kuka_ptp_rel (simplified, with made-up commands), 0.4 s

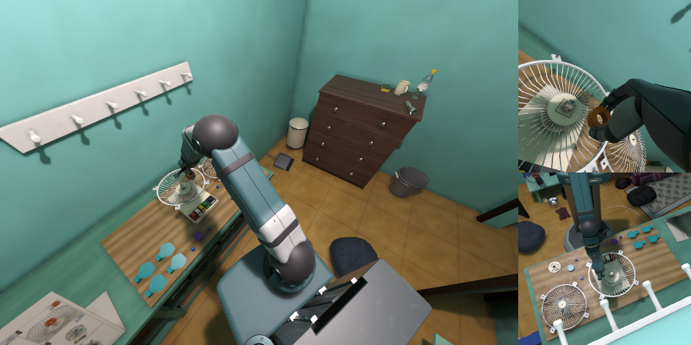R joints -10 43 97 3 0, 679 129 972, 1 0 -100, 98 18 1, 40, tips 15 18 124, 21 72 126, 4 73 125. Torso joints 718. Base. Camera 5 132 1666, 54 -35 -77, -54 -84 0

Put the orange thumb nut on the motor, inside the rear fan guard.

PTP_REL {A1 -4.30, A2 3.78, A3 -3.25, A4 -0.60, A5 0.11}
GRIP(25.0)
